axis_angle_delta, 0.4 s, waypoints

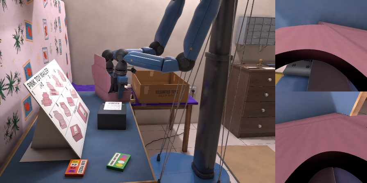R 518 -108 24, 1 0 -100, 32 -95 0, 44. L 468 35 55, 6 -14 -99, 32 -94 15, 33. Base. Camera 593 1256 467, -18 -94 -30, -98 18 3

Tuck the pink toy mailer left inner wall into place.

right position: -0.1 0.0 -1.5; rotation: -0.13 0.46 -0.88 0.6; gripper: 4.3
left position: 0.3 0.0 -2.6; rotation: 0.94 0.34 0.00 8.9; gripper: 3.3
base: 0.0 0.0 0.0
